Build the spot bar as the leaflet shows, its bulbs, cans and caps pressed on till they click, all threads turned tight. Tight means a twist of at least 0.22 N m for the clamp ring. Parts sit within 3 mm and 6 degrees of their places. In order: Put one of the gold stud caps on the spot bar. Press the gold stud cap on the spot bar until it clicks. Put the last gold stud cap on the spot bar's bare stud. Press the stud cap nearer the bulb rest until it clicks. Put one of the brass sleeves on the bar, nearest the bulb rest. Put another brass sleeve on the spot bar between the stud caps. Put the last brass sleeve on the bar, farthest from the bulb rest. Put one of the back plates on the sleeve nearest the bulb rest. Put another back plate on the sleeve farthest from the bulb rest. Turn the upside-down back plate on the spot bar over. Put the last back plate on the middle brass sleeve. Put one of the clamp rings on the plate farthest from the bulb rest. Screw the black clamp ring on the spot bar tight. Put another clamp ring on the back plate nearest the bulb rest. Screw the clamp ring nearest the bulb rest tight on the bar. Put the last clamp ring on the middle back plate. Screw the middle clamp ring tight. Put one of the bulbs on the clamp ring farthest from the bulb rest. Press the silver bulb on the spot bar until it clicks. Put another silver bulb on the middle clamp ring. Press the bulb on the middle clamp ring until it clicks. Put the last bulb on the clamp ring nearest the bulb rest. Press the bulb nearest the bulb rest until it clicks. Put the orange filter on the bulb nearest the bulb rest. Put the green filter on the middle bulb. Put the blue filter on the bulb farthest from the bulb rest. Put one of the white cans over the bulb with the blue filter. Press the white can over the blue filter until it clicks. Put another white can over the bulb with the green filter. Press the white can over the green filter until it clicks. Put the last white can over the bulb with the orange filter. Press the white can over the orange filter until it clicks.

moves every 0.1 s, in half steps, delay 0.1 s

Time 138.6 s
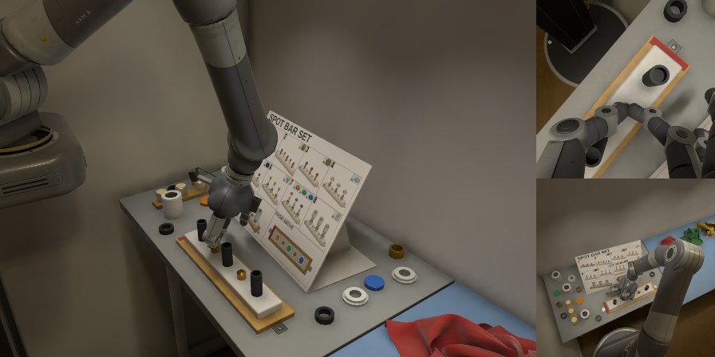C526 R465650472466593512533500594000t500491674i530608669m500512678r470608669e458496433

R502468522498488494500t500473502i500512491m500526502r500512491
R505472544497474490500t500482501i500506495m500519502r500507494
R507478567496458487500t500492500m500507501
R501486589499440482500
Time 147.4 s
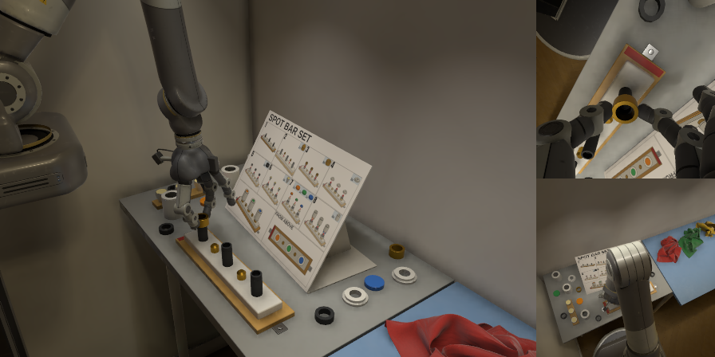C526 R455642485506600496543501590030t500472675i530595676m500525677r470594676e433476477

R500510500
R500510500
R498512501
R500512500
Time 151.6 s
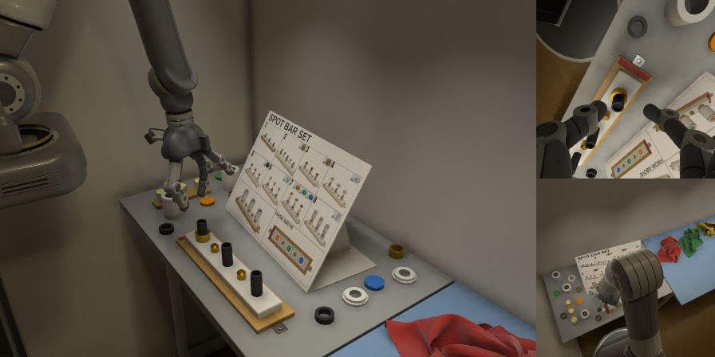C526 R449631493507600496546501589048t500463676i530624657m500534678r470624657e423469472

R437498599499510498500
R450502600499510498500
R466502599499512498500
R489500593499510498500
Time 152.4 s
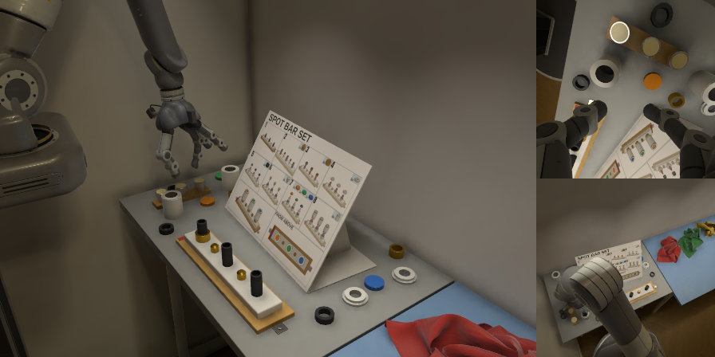C526 R442630534509599492560501580048t500463676i530624657m500534678r470624657e416475494

R597522561501512498500
R599542553499510498500
R589560543499508498500
R567564529501506496500
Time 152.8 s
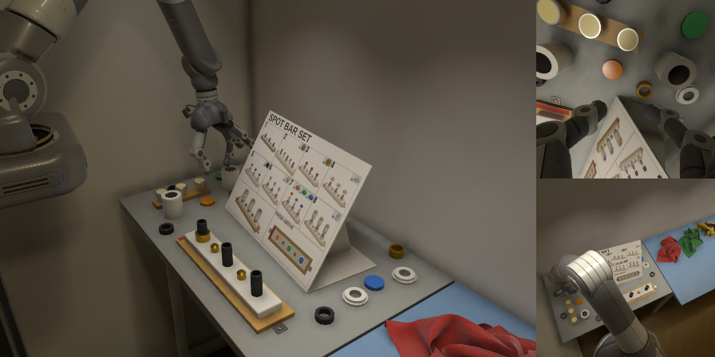C526 R462637547509599490567502575048t500463676i530624657m500534678r470624657e426486502

R540560515
R519546507
R505530503
R500514500
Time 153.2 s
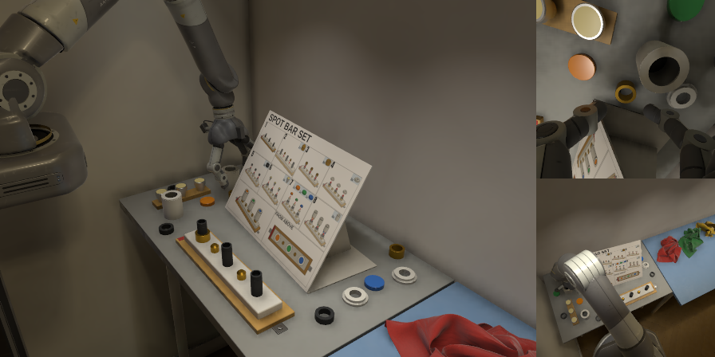C526 R470649550510599490568501573048t500463676i530624657m500534678r470624657e434499509

hold
hold
hold
R499508498500502500500
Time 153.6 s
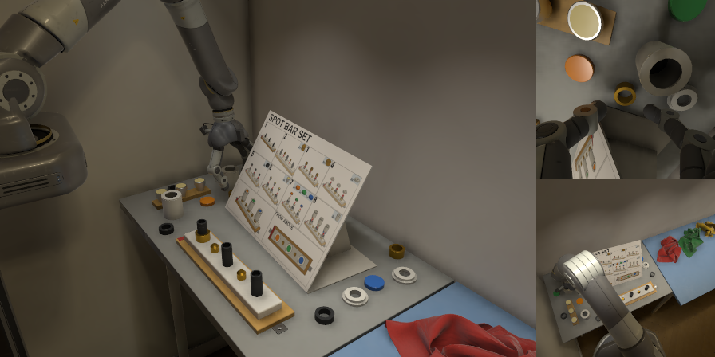C526 R470650550510599491568500573048t500463676i530624657m500534678r470624657e434500510

R499518498
R498532501
R498540501
R500536500
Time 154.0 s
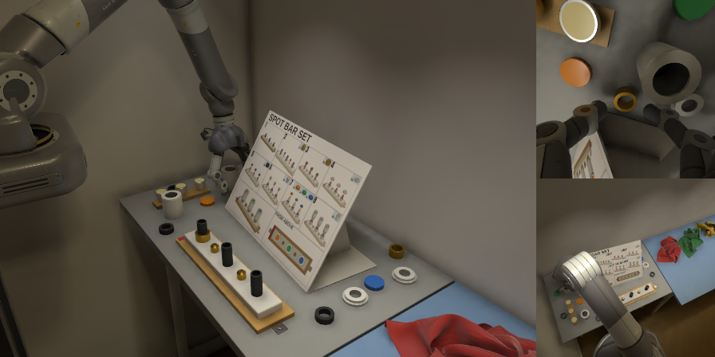C526 R470656550510599490569500573048t500463676i530624657m500534678r470624657e434503511

R500522500
R500510500
R500502500
hold
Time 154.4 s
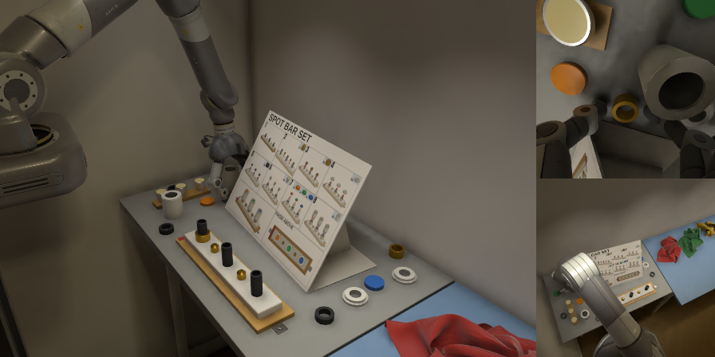C526 R470660550510599490569500573048t500463676i530624657m500534678r470624657e435507514

Rt500505500m500495500
Rt500512500m500488500
Rt500504499i500499501m500494499r500499501
Rt500503500i500501500m500497500r500501500
Rt500502499m500497499
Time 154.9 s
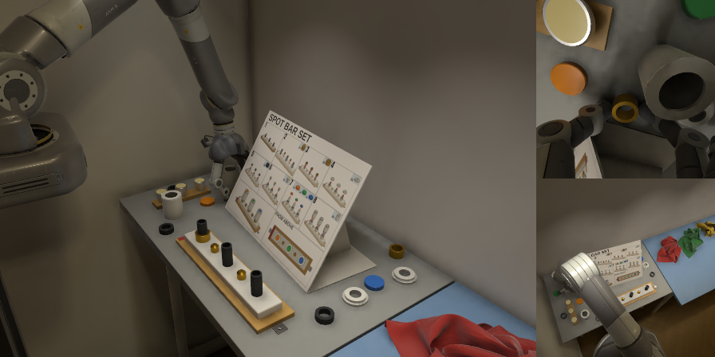C526 R470660550510599490569500573034t500470676i530624657m500527678r470624657e435507514

Rt500508498i500497503m500490497r500497503
Rt500512497i500493506m500483495r500493506
Rt500514496i500492507m500481493r500490508
Ri500492506r500491507
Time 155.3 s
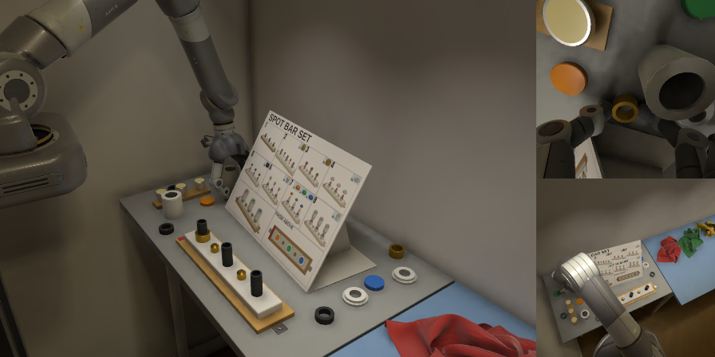C526 R470660550510599490569500573030t500472676i530621660m500525678r470620661e435507514

Ri500492506m500481494r500492506
Ri500492506r500492505
Ri500492505r500492505
Ri500492505r500492505
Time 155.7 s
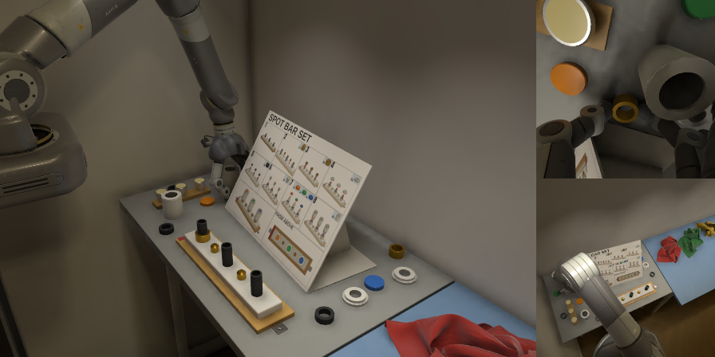C526 R470660550510599490569500573029t500472676i530612667m500525678r470609669e435507514

R500496500i500493504r500492505
R499486498i500493504r500493504
R495470497502502499500
R486452494506504498500i500495503r500497501
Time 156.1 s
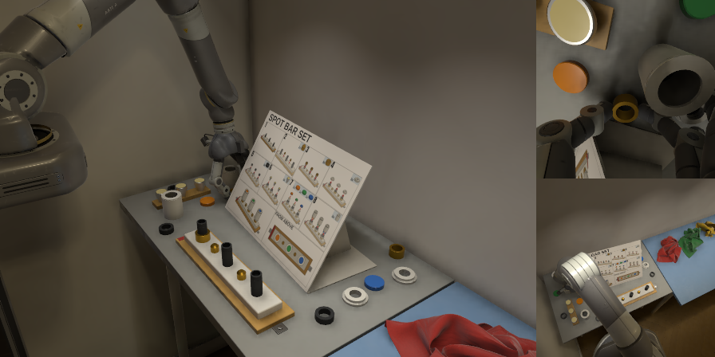C526 R470658550510599491569500573029t500472676i530603673m500525678r470601674e435506513

R475440486510502497500
R467438472510488497500i500497501r500497501
R461444459508472498500i500499500r500496501
R460452435506458498500
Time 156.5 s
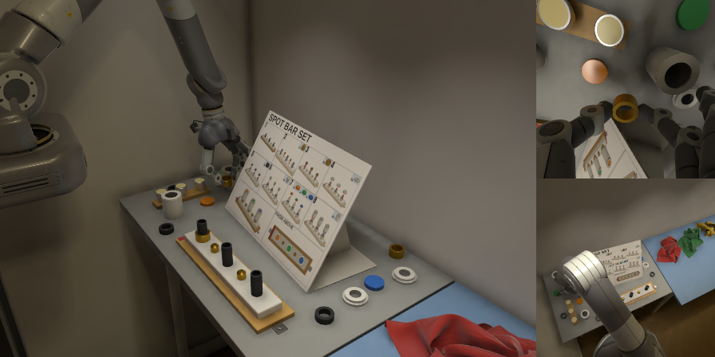C526 R464645546513599498565493576029t500472676i530598675m500525678r470597675e430493507

R464458411502450499500i500497501r500498501
R474466395500452500500
R486474387500458500500
R500482384498470501500
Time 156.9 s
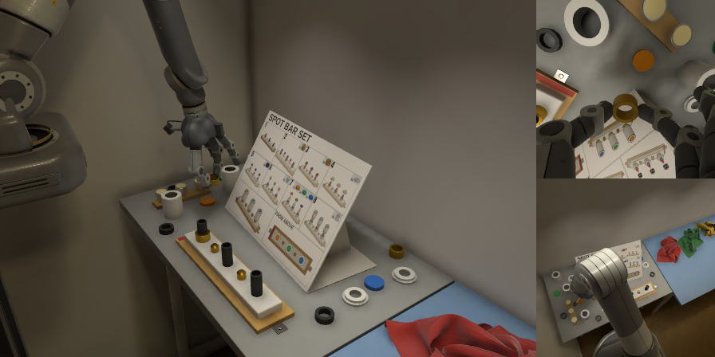C526 R457637526514599506533490594029t500472676i530596676m500525678r470595676e425479492

R514488383494484502500
R523492385492494502500
R529496385492500502500
R533498384494504502500
